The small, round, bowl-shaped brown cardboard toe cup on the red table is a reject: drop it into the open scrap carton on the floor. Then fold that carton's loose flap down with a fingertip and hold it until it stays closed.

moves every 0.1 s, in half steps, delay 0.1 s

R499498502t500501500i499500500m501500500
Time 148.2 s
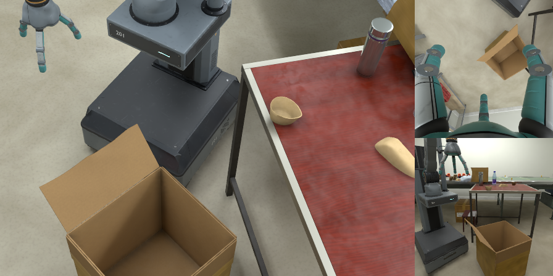C553 R413784535500600500587500450142t500418647i571541647m429541647e453709602

R515500500500504500500t500512500i490494500m510494500
R537502502500510500500
R570506499500518500500t500511499i491495499m509495499
R599510500500524500500t500507499i491495499m509495499
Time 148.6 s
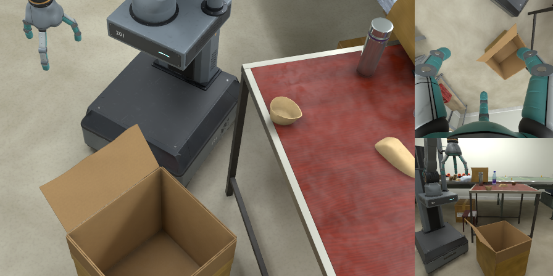C553 R416785535500600500585500448126t500429647i561535647m439535647e454708602

R622514499500530500500t500506500i490495500m510495500
R635514499500534500500t500505500i490494500m510494500
R641516499500534500500t500506500i489494500m511494500
R641514499499536497500t500507500i490494500m510494500
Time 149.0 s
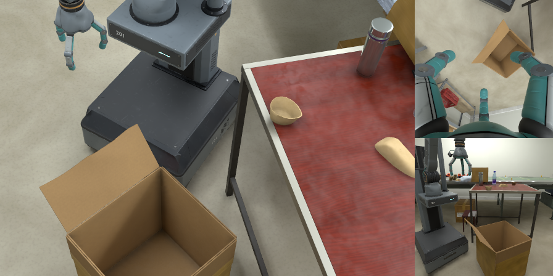C553 R436787535499600500575501434105t500437647i551529647m449529647e462705606

R641516499499536497500t500508500i490494500m510494500
R640514501499536497500t500508500i490494500m510494500
R641516499501536498500t500508500i490494500m510494500
R641514499501536498500t500509500i496497500m504497500
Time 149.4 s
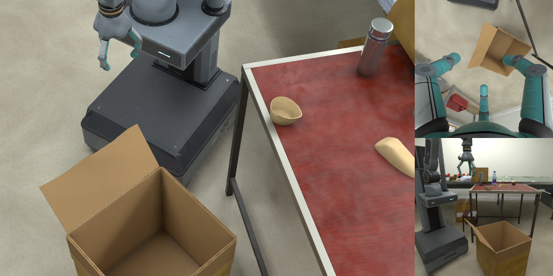C553 R459790535499600500560500420080t500446646i539523647m461523647e469704609

R641516499501536498500t500510500i496497500m504497500
R641516499499536497500t500512500i497498500m503498500
R641516499499536497500t500503500i494497499m506497499
R641514499499536497500t500514497i479488493m521488493
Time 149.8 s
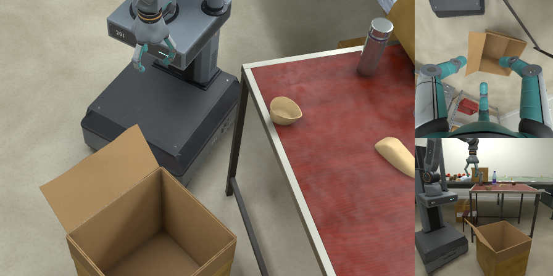C553 R483793534499600500542500409064t500458647i534519647m466519647e476704608

R641516499501536498500t500505499i494497498m506497498
R641518499501536498500t500517496i484491494m516491494
R641522499501536498500t500497502i511507504m489507504
R639524499499534497500
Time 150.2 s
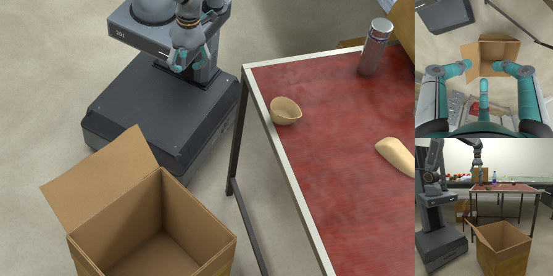C553 R506796534499600500523500403034t500470644i520511642m480511642e484705605

R639528499499534497500
R637532498499536497500i506503501m494503501
R637536498499536497500t500499500
R635538497501536498500
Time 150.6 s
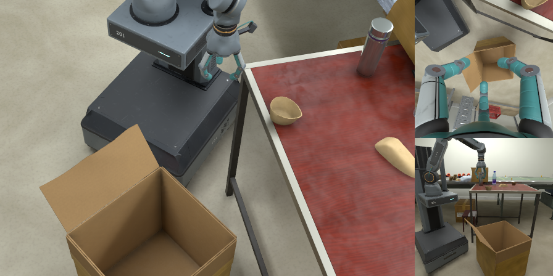C553 R529800534499600500503500400058t500463647i532519647m468519647e494709600

R626540499501532498500
R614538499501526498500
R593534498499518497500
R572528498
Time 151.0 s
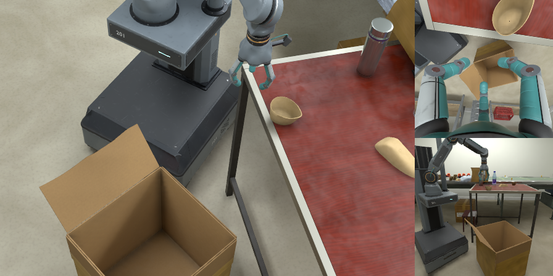C553 R550807533499600501485500401059t500463647i532519647m468519647e506716594

R549518499
R525510500
hold
hold
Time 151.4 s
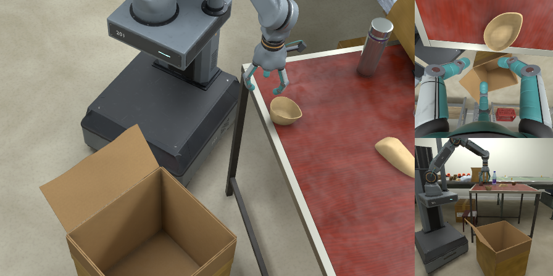C553 R558810533500600500483500402059t500463647i532519647m468519647e512720591

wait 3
R497496501
hold
R496496501
hold
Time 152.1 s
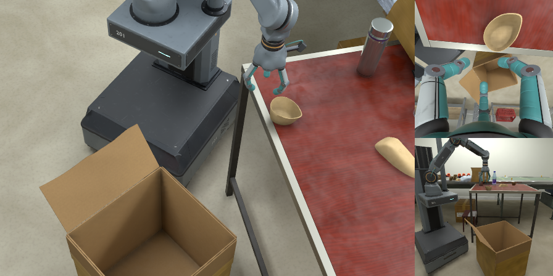C553 R558810533500600500483500401059t500463647i532519647m468519647e512720591

hold
hold
R502500501t500502500i499499500m501499500
R519516506t500505500i495497500m505497500
R537538510t500505500
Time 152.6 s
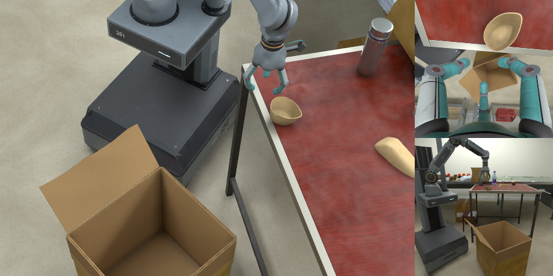C553 R558810533500600500483500401058t500464647i532518647m468518647e512720591

R544566514t500505500i495497500m505498500
R539584510t500505500i495497500m505498500
R523588505t500505500i495497500m505497500
R513582498t500505500i495497500m504497500
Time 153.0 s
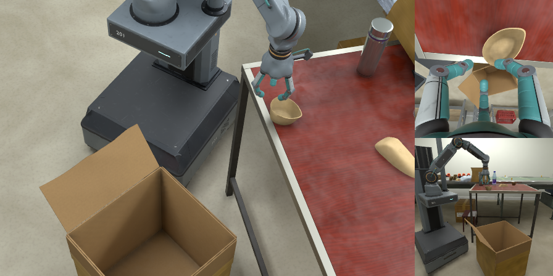C553 R565821535500600500483500401044t500470647i526515647m474515647e517724589

R504566493t500505500i495497500m504497500
R502550492t500505500i495497500m505497500
R500528494t500505500i495497500
Rt500505500i495497500m505497500
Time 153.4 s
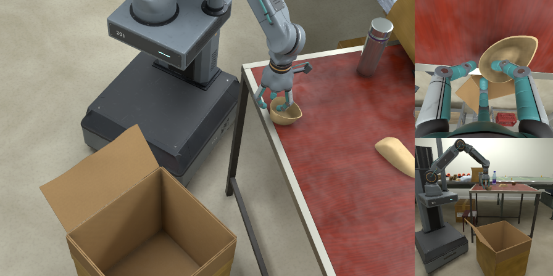C553 R566832534500600500483500401032t500476647i520511647m479512647e521729585

R498502499t500505500i495497500m505497500
Rt500505500i495497500m505497500
Rt500505500i495497500m505497500
Rt500505500i495497500m505497500
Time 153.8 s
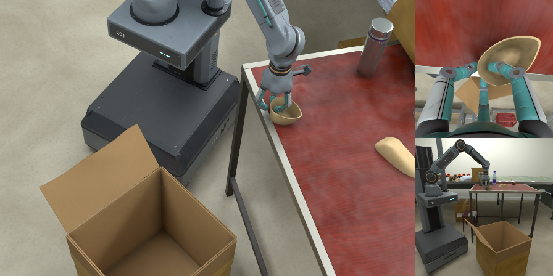C553 R566833533500600500483500401019t500482647i515508647m484509647e521730584

Rt500505500i495497500m505497500
Rt500505500i495497500m505497500
Rt500505500i495497500m505497500
Rt500505500i494497500m505497500
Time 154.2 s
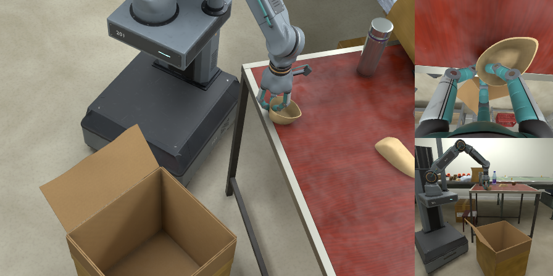C553 R566833533500600500483500401007t500488647i509505647m490506647e521730584

Rt500501500i499499499m506497499
Rt500503498i495497497m504498498
Rt500507496i491494494m507497495
Rt500510495i487492492m510496493
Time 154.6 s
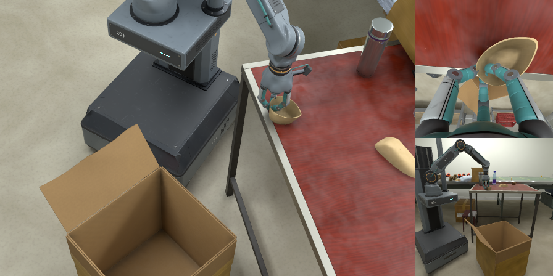C553 R566833533500600500483500401003t500490647i509505648m493503647e521730585

Ri486491491m511496493
Ri487492492m511495493
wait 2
R491474495
R482448490
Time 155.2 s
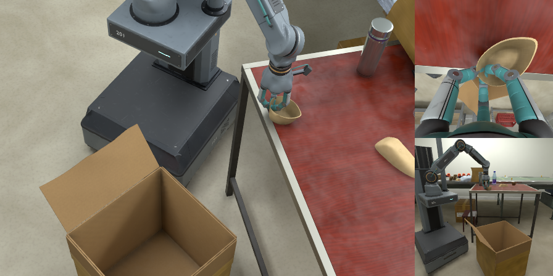C553 R566833533501600500483500401001t500492646i508506647m493503646e521729585

R462420475502508501500
R441408462500516500500
R415420443500524500500
R396444433500528500500
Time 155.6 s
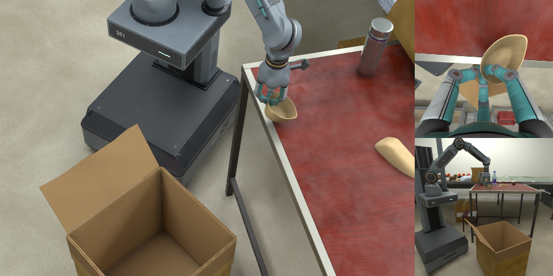C553 R561823530501600500480500402000t500492646i507505647m494503646e516726586

R384470425501532503500
R378486421499532502500
R378500421499534502500
R378512421500534500500
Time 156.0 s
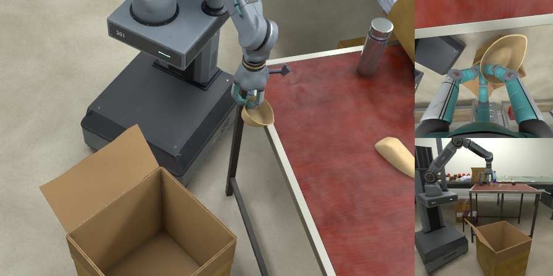C553 R546816520500600500465500406000t500492646i507505647m494503646e507724582

R382528422500534500500
R385546425500532500500
R394566430499532502500
R401582436499532502500
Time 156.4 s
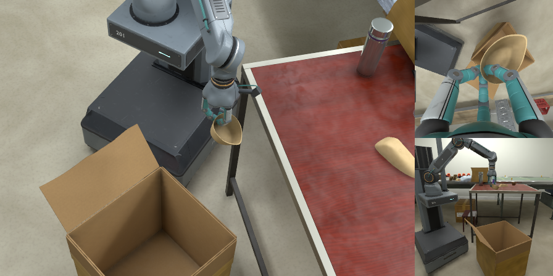C553 R524820505501600500446501416000t500492646i507505647m494503646e498727574

R411598444499534502500
R420608449498534499500
R429616454498532499500
R436622458498532499500
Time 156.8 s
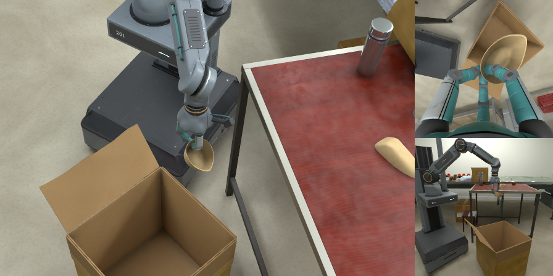C553 R509835495500600501431501427000t500492646i507505647m494503646e492736563

R443626463497532501500
R447630468497534501500i488493493m509495494
R453632470497534501500
R454634473498534499500
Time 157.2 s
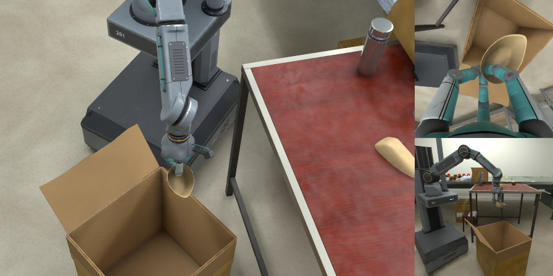C553 R500853489500600501420501440000t500492646i507505647m494503646e488750553

R456636473498532499500
R458636474498532499500
R458634474498532499500
R458632474498532499500
